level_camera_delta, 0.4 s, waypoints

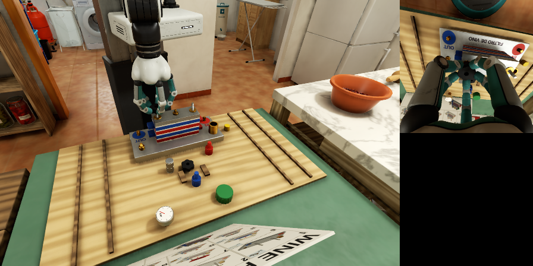R -121 321 517, 0 100 0, 92 0 -38, 31, tips 0 -23 146, 22 -7 146, 15 19 146, -14 19 146, -23 -7 146. Base. Camera 481, 2 63 78, 100 -3 0

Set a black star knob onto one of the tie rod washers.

R500504500500402500485t500515492i482508490m489482490r513483489l519506490
